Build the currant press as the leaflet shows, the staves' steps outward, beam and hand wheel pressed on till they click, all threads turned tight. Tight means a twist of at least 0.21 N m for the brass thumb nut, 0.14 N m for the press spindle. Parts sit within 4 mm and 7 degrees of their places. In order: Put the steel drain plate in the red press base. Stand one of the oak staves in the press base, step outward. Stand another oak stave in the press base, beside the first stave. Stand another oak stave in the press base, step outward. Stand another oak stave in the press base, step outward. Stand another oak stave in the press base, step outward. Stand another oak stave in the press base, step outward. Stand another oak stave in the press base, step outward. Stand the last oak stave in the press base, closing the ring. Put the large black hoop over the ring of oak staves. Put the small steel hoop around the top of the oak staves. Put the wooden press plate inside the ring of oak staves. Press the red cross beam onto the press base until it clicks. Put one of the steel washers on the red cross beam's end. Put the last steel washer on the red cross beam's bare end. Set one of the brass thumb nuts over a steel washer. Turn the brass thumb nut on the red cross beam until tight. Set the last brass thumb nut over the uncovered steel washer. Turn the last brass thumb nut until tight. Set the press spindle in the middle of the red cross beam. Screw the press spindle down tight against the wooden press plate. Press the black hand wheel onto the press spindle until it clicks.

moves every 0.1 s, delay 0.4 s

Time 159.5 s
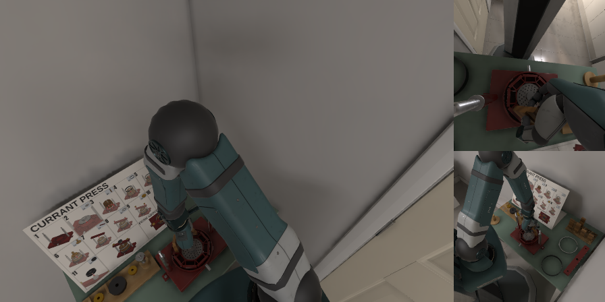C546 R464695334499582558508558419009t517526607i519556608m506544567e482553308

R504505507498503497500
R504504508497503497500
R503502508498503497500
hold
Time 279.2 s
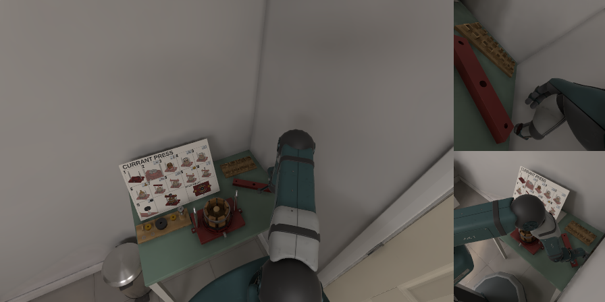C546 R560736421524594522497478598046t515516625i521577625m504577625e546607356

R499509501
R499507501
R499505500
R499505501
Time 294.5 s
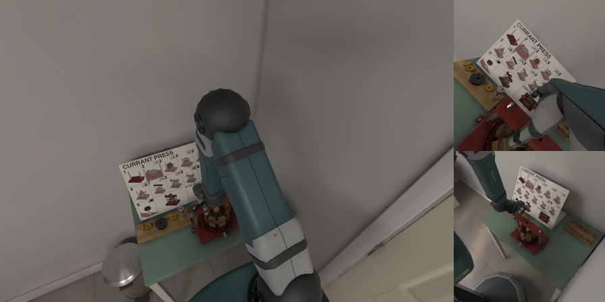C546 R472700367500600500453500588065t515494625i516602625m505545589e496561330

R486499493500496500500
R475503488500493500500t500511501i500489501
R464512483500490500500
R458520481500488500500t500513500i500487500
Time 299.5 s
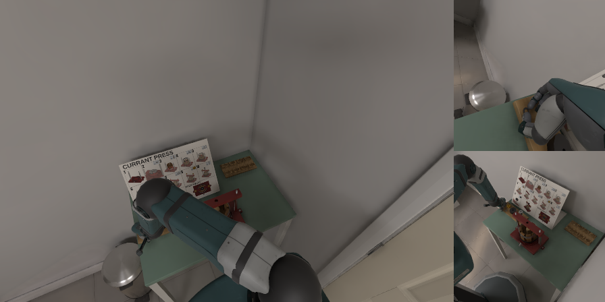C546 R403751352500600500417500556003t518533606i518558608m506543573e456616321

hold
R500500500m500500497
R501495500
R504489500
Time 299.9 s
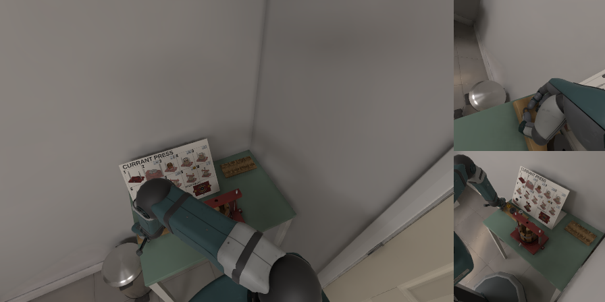C546 R403751352500600500417500556003t518533607i518558608m506543570e456616321

R513481503500502500500m500501498
R524476505500504500500
R534470507500505500500
R539467508500506500500
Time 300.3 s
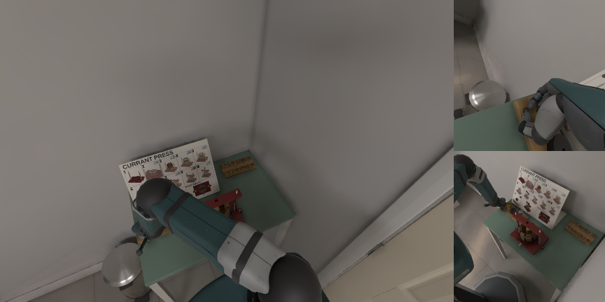C546 R404750351500600500417500556003t518533607i519558608m506543566e456615321

R541465508500507500500
R542465508499507499500
R542466509499507499500
R542466509500508499500
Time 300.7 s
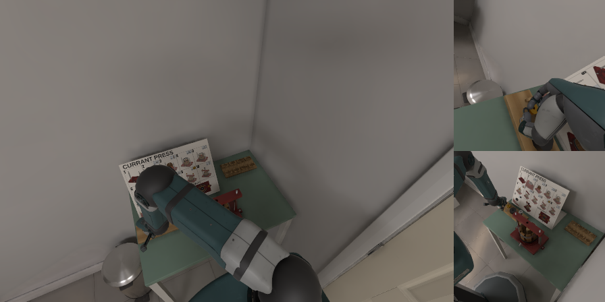C546 R412740353500600500420499559003t518533607i519558608m506544564e459604323

R542465509500508500500
R542465509500508500500
R542465509500508499500
R543466509500509499500
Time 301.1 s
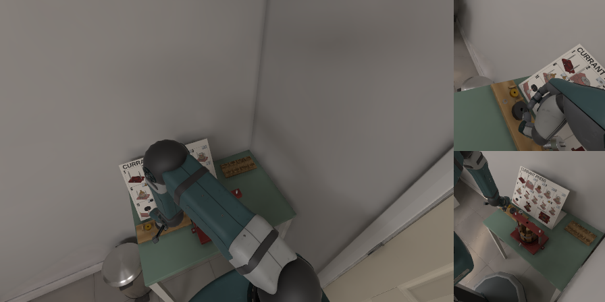C546 R429726356500600500426500567003t518533607i519558608m506544564e467587327

R543466509500509499500
R540469509500509499500
R532482507499507499500
R522495505500505500500
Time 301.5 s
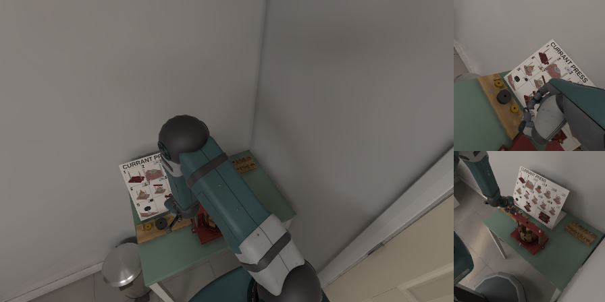C546 R446711359499600500434499576003t518533607i519558608m506544564e479572328

R511504503500503500500
R504507502
R501506501
hold
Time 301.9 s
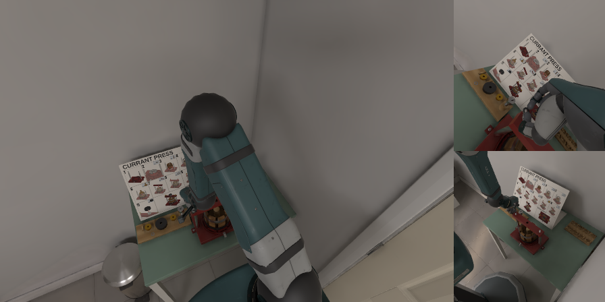C546 R462699362500600500444500583003t518533607i519558608m506544564e491560326

hold
hold
hold
hold
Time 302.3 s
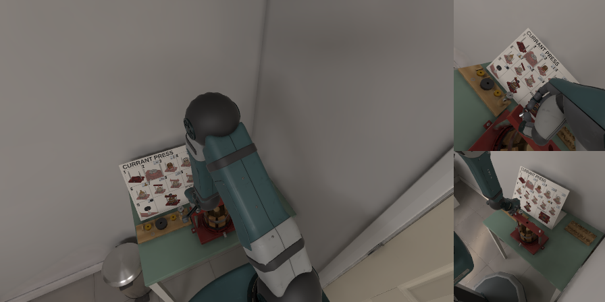C546 R465701363500600500446500584003t518533607i519558608m506544564e492561328

hold
R501502502
R502505503
R501505503500501500500
R500505501
R500504500
R501504500
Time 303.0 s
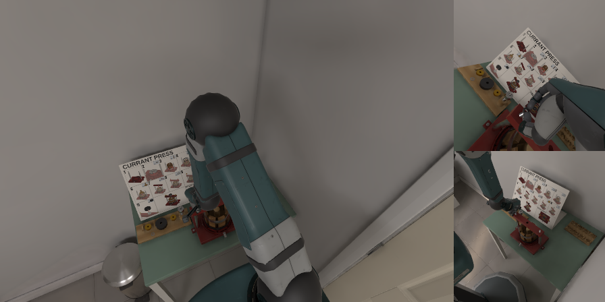C546 R465702363500600500447500584003t518533607i519558608m506544564e492562329

hold
R500503500
hold
hold
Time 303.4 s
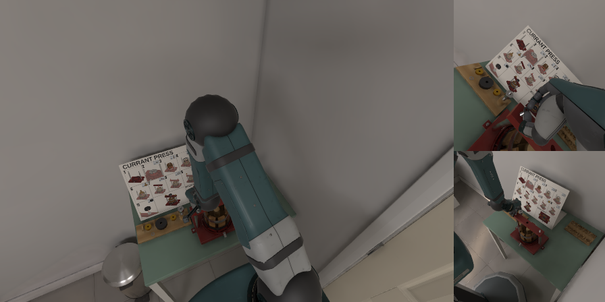C546 R465703364500600500447500585003t518534606i519558608m506544564e491564330

hold
hold
Rt501502501i501494497
hold
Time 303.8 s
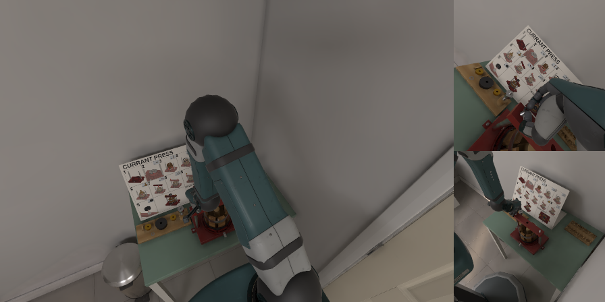C546 R465703364500600500447500585002t518534605i519558608m506544564e491564330

hold
R501501499
R501500499
R501502498
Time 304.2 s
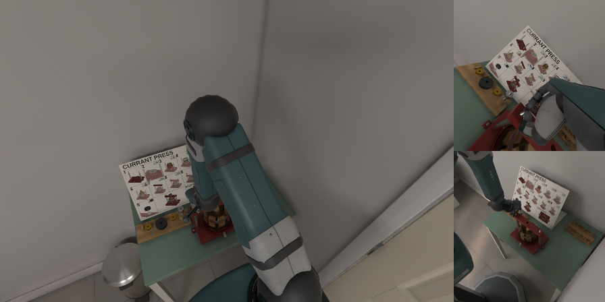C546 R465703364500600500447500585002t518534605i519558608m506544564e491564330

R501503499
R501504499
R501504499
hold
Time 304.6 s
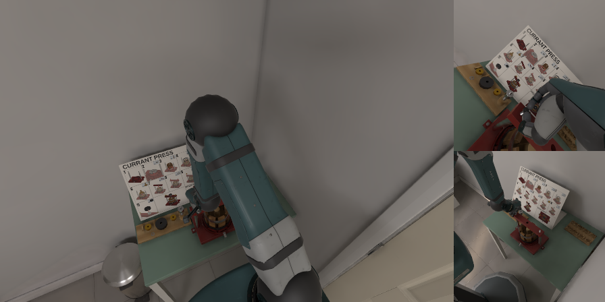C546 R465703364500600500447500585003t518533607i519557608m506544564e491564330

R500501499
hold
hold
hold
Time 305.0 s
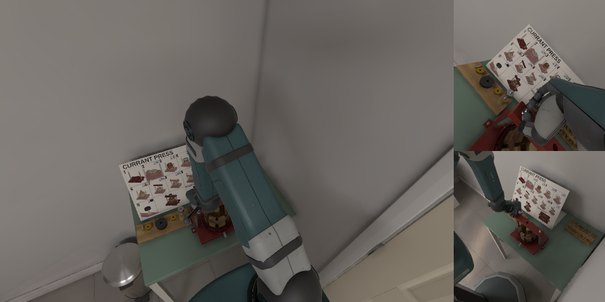C546 R466705363500600500447500585003t518533607i519557608m506544564e491565331

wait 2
R501504498
R501508498
hold
R500503498t500502499i501496498
Rt500501500i500499500
Rt500499500i500501500
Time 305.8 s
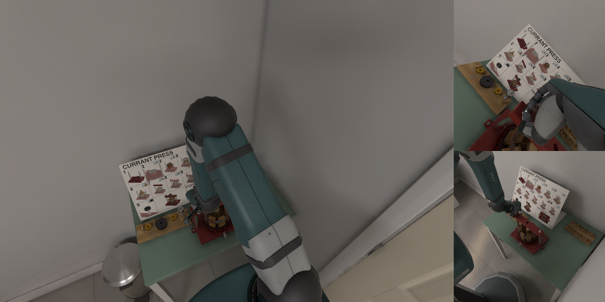C546 R465705363500600500447500585003t518533607i519558608m506544564e490565331

Rt500496501i499503500
Rt500494502i499505500
Rt500491501i499510500m500499504
Rt499491501i499510500m500500506
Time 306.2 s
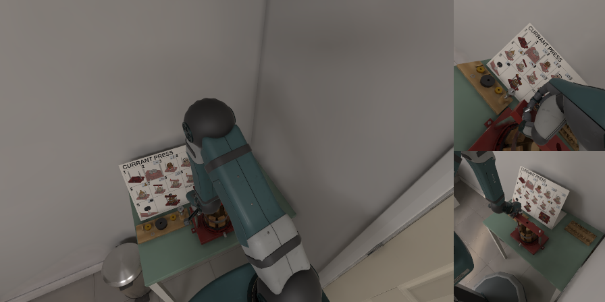C546 R465707363499600500447500585003t518533607i519558608m506544564e489567332

Rt499492500i499508500m500500506
Rm500500506
Rt499498500
Rt500503499i500498500
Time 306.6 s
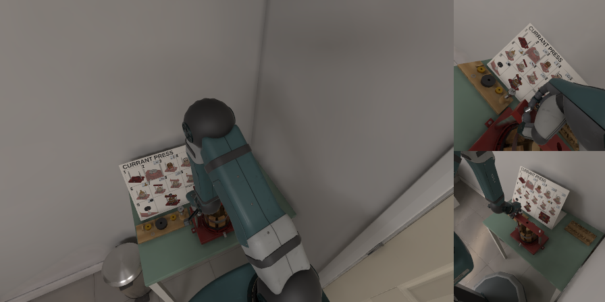C546 R465707363500600500447500585008t518530607i518563608m506544565e490567332

Rt500506498i500496499m500500497
Rt500505499
R499499501500499500500
R494489501501497499500m500500497
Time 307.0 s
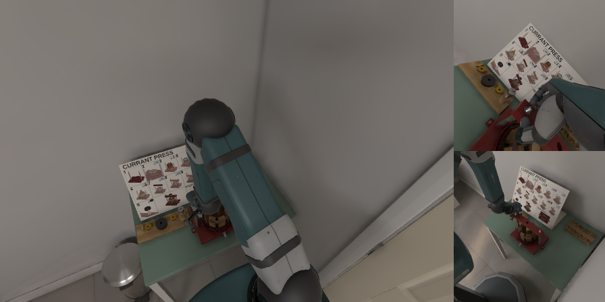C546 R466707363500600500447500585019t517523607i517569607m506544573e490567332

R485482499502493498500t500504499i500499500m500500497
R470493495504486496500m500500497
R455511493506479495500t500502499i500498500m500500497
R447523493507476494500t500498501i499501502m500500506
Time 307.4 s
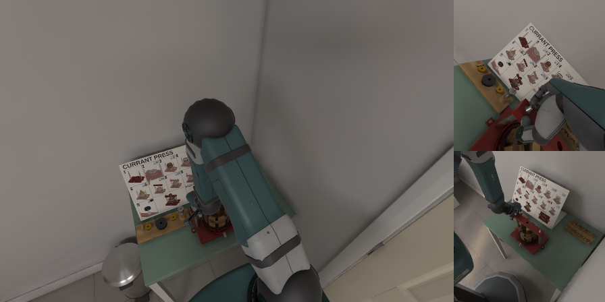C546 R466707363500600500447500585015t517525606i518566606m506544570e489567332

R449527492507478495500
R468518493505486497500
R487506496i500501500m500500503
hold
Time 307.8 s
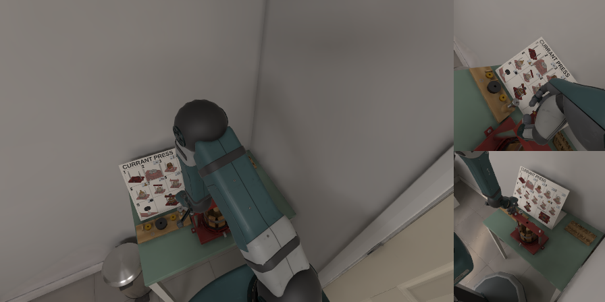C546 R454705362504600506432499573010t517529605i518565606m506544567e484566328

hold
R489511498502495499500
R477524496504490498500
R467534495505487497500
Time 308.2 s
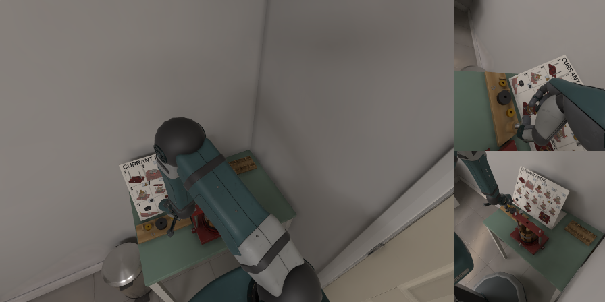C546 R441712360508599514418498557013t517527606i517566608m506543573e476574327

R462537494506485497500
R461539493506484497500
R462538493506485497500
R468532494506487498500
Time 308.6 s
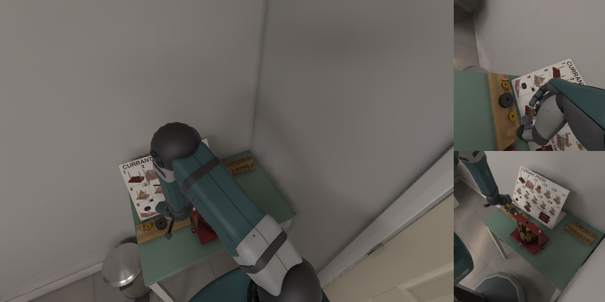C546 R436717359508598517414498551013t517527607i517567608m506543574e472579327

R475525495505490499500
R484516496503494499500
R491510497501497500500
R495507498
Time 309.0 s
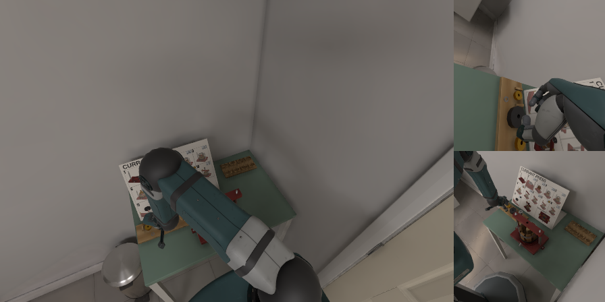C546 R421733358508596527405500531013t517527607i517567608m506543574e462596325

R497507499501499500500
R499505499
hold
hold
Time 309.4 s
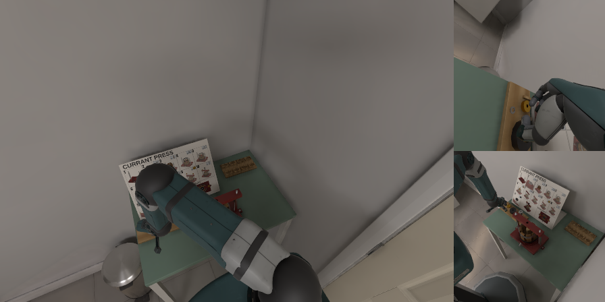C546 R414741357507594532402500521013t517527607i517567608m506543574e458605323

hold
R500500500500500500500
hold
hold
R500502500504496499500
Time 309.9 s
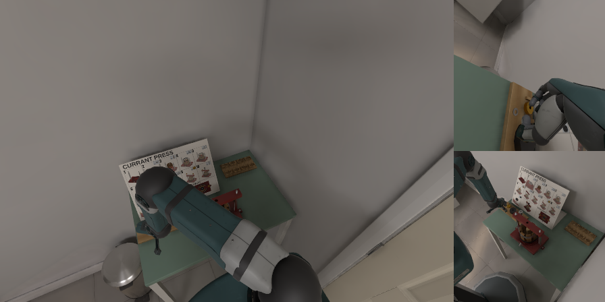C546 R413743356507594533402500520013t517527607i517567608m506543574e458607323

R499506500508491499500
R499512500509491499500
R500516499507493499500
R501516500504496500500
R500513500502498500500
hold
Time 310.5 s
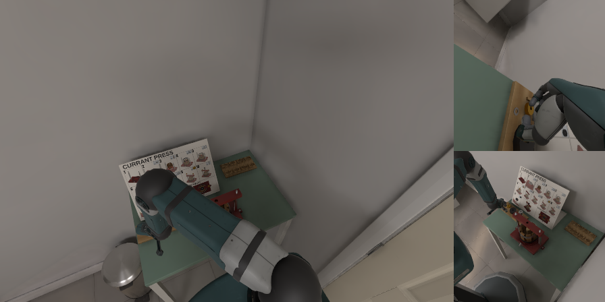C546 R412744357505591540401500512013t517527607i517567608m506543574e457608323

R500502500
Rt501505500i501496501
hold
Ri501495500
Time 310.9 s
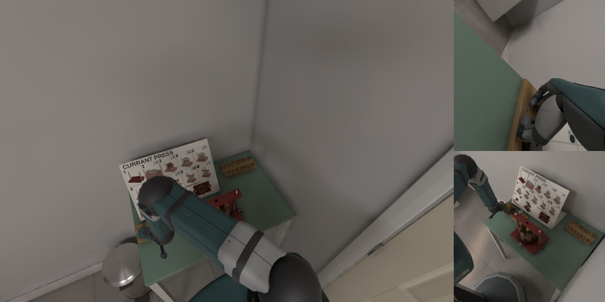C546 R412750357503589545400500507012t517527606i517566607m506543574e457615322

Ri500495500
Rt500502500i500495500
Ri500495500
Rt500502500i501495500
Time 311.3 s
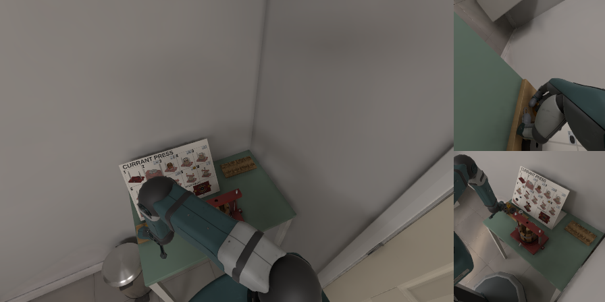C546 R412750357503589545400500507007t518531607i518563608m506543574e457616322

Rt500503500i500496501
Rt500500499i500499499
Rt500502498i500498498m500500497
Rt501502498
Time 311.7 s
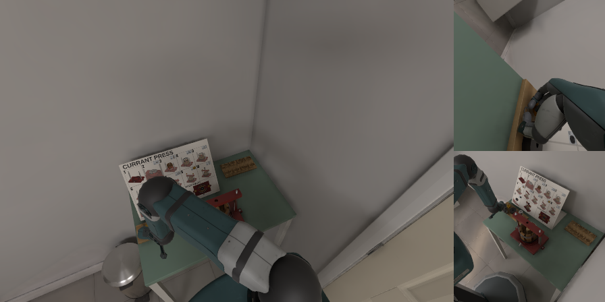C546 R412750357503589545400500507003t517533606i518558607m506543574e457616322

Rt501504499i501497499m500500497
Rt501503499m500500497
Rm500500497
Ri500496499m500500497
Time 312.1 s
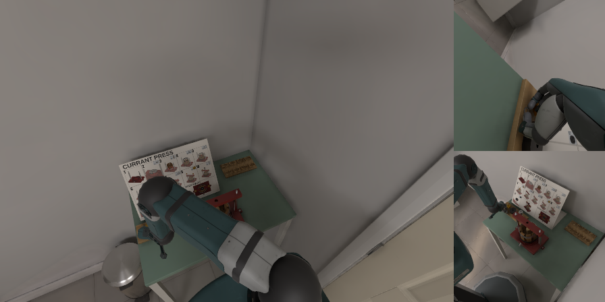C546 R412750357503589545400500507002t517533606i518558607m507543573e457616322

R501501500
R501496500m500500497
R501488500
R500473501m500501498
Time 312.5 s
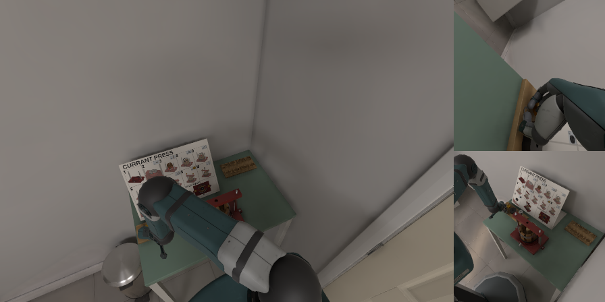C546 R412750357503589545400500507002t518534606i519558607m507543569e457616322

R501460500t500502499i500498499m500501499
R502450502500501500500t499503501i500497501m500500509
R506446505
R516449512500504500500t499503501i500497501
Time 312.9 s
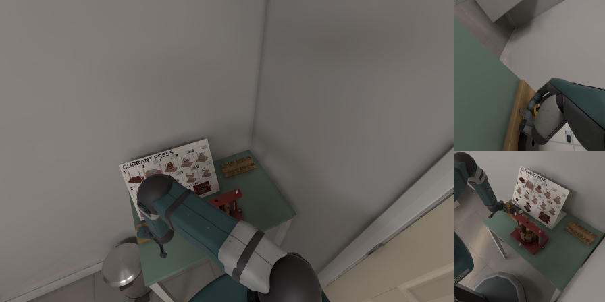C546 R413747356503589545400500507000t518536605i519555607m507543566e457613322

R527457520500507500500t500504500
R531471524500508500500t500504500
R520487516t501500500
Rt501501499i501497499m500500498
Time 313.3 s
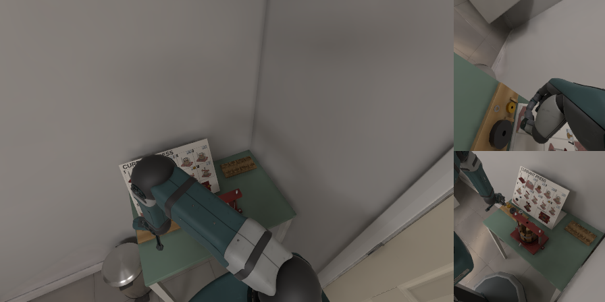C546 R414726358504589545400500508000t517538606i519552608m507543573e460595321

Ri501497498m500500497
R501500501m500500497
R500507496496504502500t500500502i499500502
R498519488488511505500t501489510i497513512m500500501
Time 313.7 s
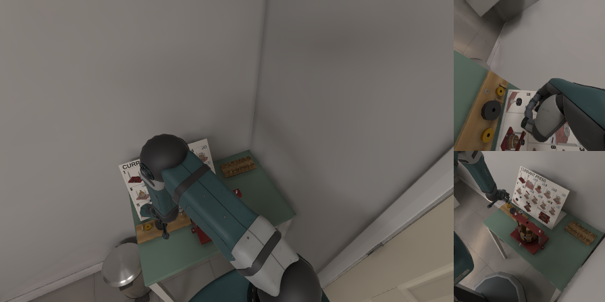C546 R423716364507589545401499516000t517540607i519552608m507543574e467582324

R496532480481518507500t498474516i496531516m499500502
R495540476477524509500t499468515i496534513
R495541475477525509500t498475508i498526506m500500502
R496536477480522507500t498485503
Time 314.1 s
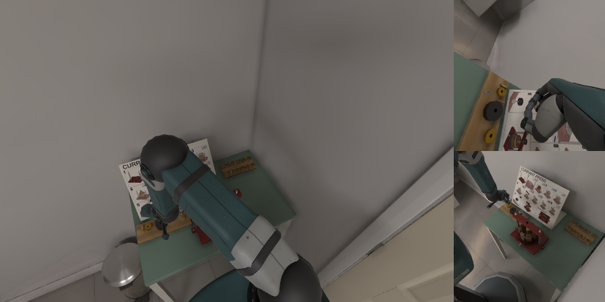C546 R423718363507591541402498521000t518539608i519552609m507543571e467583324

R497524484486516504500m500500501
R498511492493508502500
hold
hold
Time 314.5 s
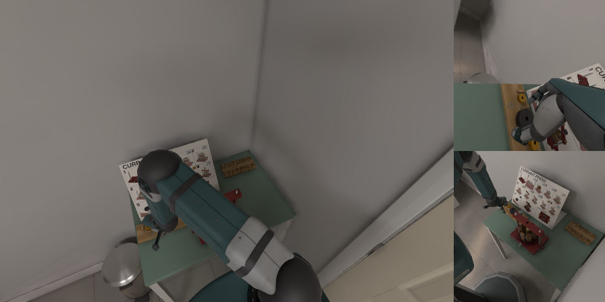C546 R421734352504600508414499552043t516507624i515588625m506543574e462594324

hold
hold
hold
hold
R501507497
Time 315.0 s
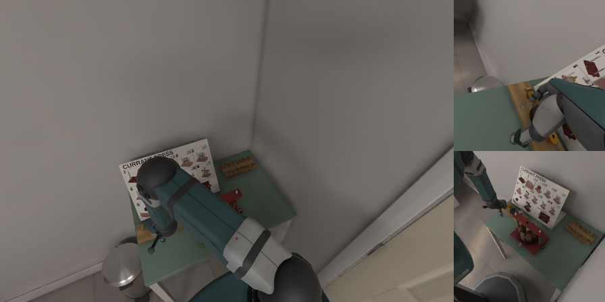C546 R421739349502600499420502561049t515503625i515590626m506543574e460599324

R502514495
R501516496
R500513499
R500510500
R501507500
R501504500
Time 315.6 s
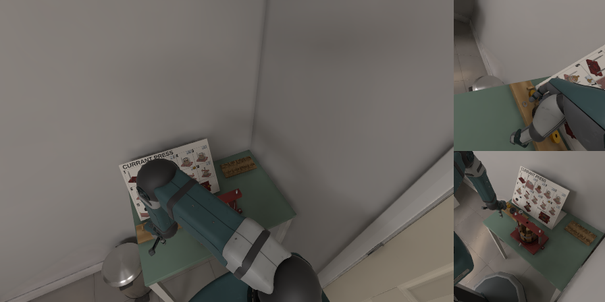C546 R421741348502600499420502560049t515503625i515590626m506543574e459602324

R500503499500499500500
R494503498i501500500
R488503497500498499500
R484502496500497499500i501500500
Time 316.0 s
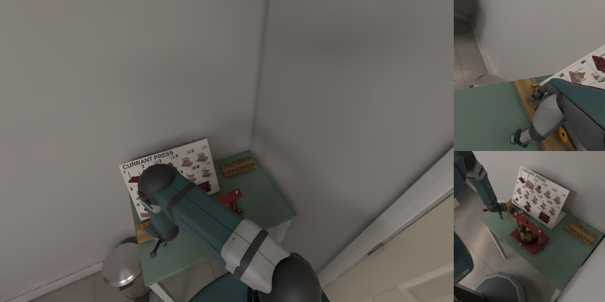C546 R421746348501600499420502560049t515503625i515590625m506543574e459606324

R484501495500497499500
R483501495499497499500
R484501495i501501500
R489501496500498500500
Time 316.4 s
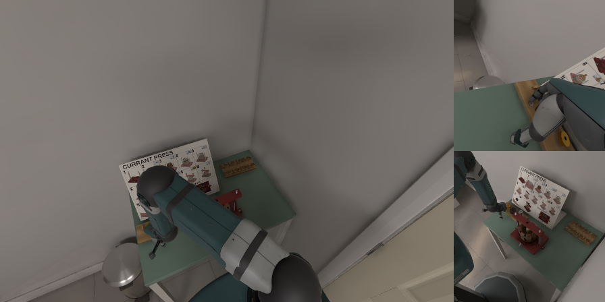C546 R418746347501600499419501559049t515503625i515590625m506543574e458607323

R496500498500499500500
R499495499
R498490500
R491491506
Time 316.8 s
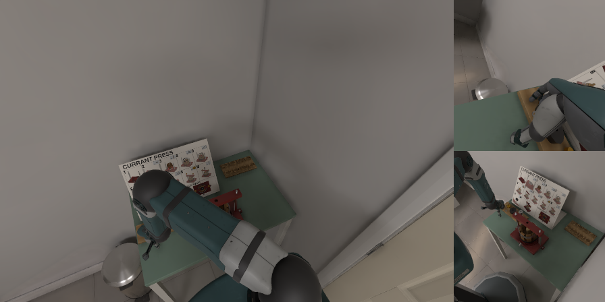C546 R412746346501600499417502556049t515503625i515590625m506543574e456608321

R484495513t500501499i499496496
R481498516501500501500t501506494i500488482
R482500515t501510486i501488483
R489500509t501511483i501491487
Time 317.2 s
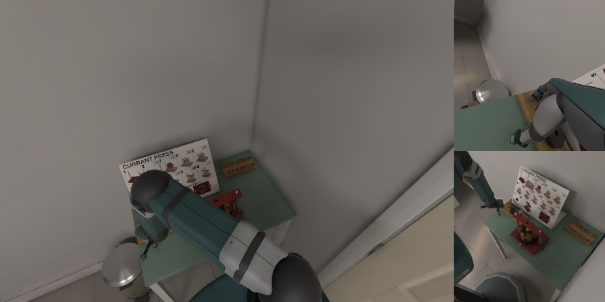C546 R411744345501600499417501555049t515503625i516591625m506543574e456606320

Rt500509487i501491496
Rt501511494
R500500500t501510498
Rt501504499i501495500
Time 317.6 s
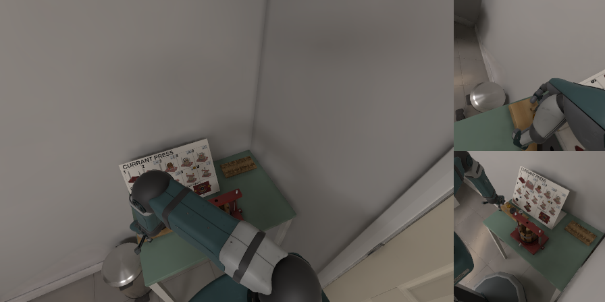C546 R404743351501600500417500555036t516509619i516578611m506543574e456608320

hold
Rt500499500
Rt500502500
Rt500503500
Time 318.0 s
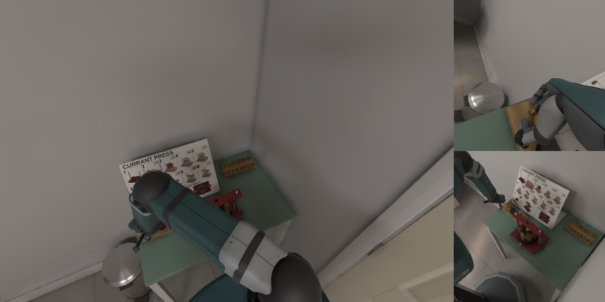C546 R403743352500600500417500555020t517522607i517570607m506543574e456609321

Rt499500500
Rt500502499i500497499m500500498
Rt500502500i499500500m501500500
R502499500t500501500m501500500
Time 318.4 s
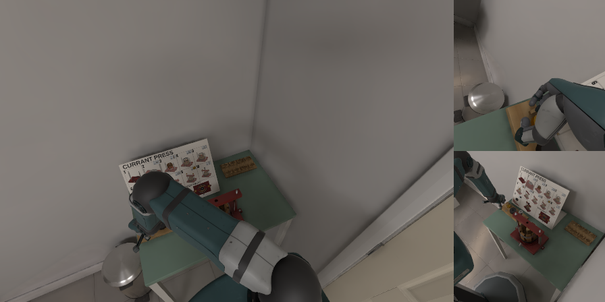C546 R402743352500600500417500555017t517523607i518567607m506543574e456609321

R511497498500501500500t501496507i499505507m500500501
R522495496499502500500t500486515i498515515
R531493494499503500500t499479516i498521516
R535492493499503499500t500483511i499515510
R533493494499503499500t499489505i500510504
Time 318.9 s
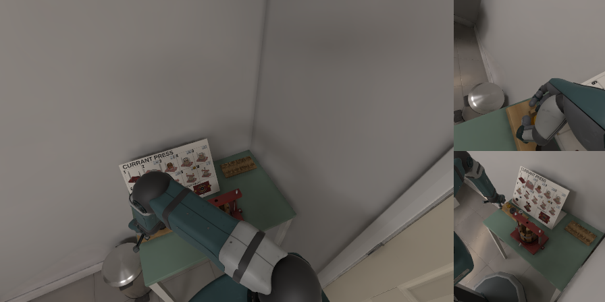C546 R403743352500600500417500555013t517526606i517566607m507543574e456608321

R526494495t499496501
R515497498500501500500
R506499499
hold
